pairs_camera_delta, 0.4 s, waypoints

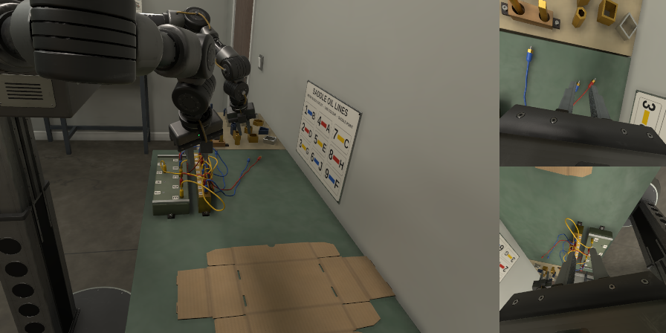R -128 -24 793, -10 59 80, -84 39 -39, 27. L -22 -147 1347, 14 69 71, 98 -20 0, 25. Base. Camera 1496, 9 -89 -44

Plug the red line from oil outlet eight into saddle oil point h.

R: position x=+28 y=+6 z=-53 rotation rx=-4.9 ry=+21.9 rz=+23.1 | L: position x=+38 y=+31 z=+11 rotation rx=+10.7 ry=+19.9 rz=+22.4 | base forward=+0 left=+0 turn_left=+0.0
